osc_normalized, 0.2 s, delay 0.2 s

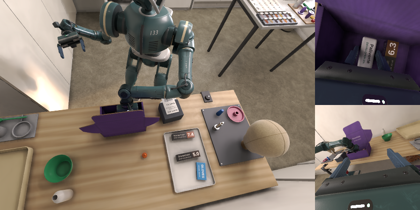R 294 -356 201, 79 61 -7, 60 -79 -14, 110. L 541 53 25, 45 21 -86, 42 -91 0, 51. Base. Camera 796 211 853, -45 -4 -89, -26 96 9

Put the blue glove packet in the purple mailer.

[0.000, 0.000, 0.000, 0.000, 0.000, 0.000, -1.00, -0.016, 0.004, 0.273, 0.000, 0.000, 0.000, -0.17, 0.000, 0.000, 0.000]
